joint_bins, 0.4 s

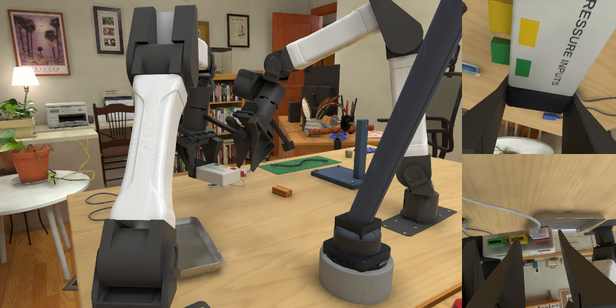R joints 30 9 104 50 50 -67, 334 -53 101, -12 68 -73, -98 -21 -3, 40. L joints 38 37 62 71 101 48, 409 27 90, 25 4 -97, -19 98 -1, 58. Camera -258 381 297, 81 -54 -22, -55 -83 -2

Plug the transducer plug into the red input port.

90 121 111 185 120 78 136 128 123 138 123 128 123 162
